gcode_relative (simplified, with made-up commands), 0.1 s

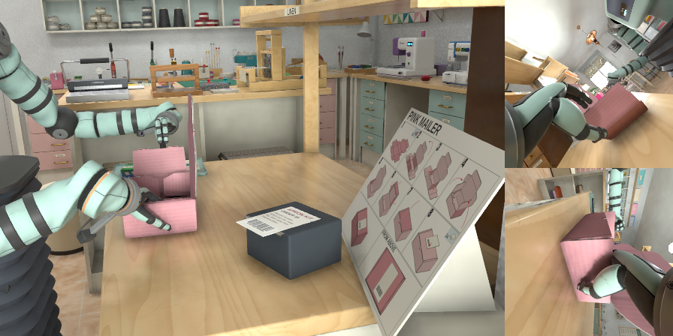R 443 -107 805, 65 17 -74, 2 97 24, 6, tips 14 32 104, 17 49 104, 4 51 105. L 445 224 883, 0 -74 -67, 1 67 -74, 50, tips 13 -8 105, 18 -70 105, 4 -71 105. Base. Camera 458 -1001 1142, 17 95 -26, 98 -18 -3

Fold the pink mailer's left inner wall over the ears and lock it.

T1 G91 G1 X0.0 Y0.0 Z0.0 A0.0 B0.0 C0.0 S0.0
T2 G91 G1 X0.1 Y-0.8 Z-2.1 A0.0 B0.0 C0.0 S50.8
